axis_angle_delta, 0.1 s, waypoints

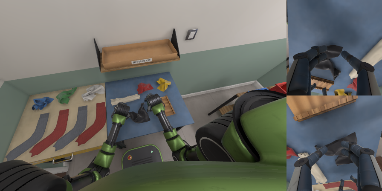R 456 -150 875, 0 8 -100, -99 15 1, 34, tips 0 -26 145, 12 25 146, -12 25 147. L 441 47 865, 0 -11 -99, 94 33 -4, 36, tips 0 27 146, 12 -26 146, -12 -27 146. Base. Camera 99 -16 1669, 51 -12 -85, -23 -97 0

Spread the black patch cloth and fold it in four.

right position: -3.1 -0.2 0.0; rotation: 0.22 0.32 -0.92 0.8; gripper: 3.4; thumb: 0.0 0.0 0.0; index: 0.0 0.0 0.0; middle: 0.0 0.1 0.0
left position: 0.3 -0.6 -0.5; rotation: -0.74 -0.16 -0.65 1.0; gripper: 3.6; thumb: 0.0 0.0 0.0; index: 0.0 -0.1 0.0; middle: 0.0 0.0 0.1
base: 0.0 0.0 0.0
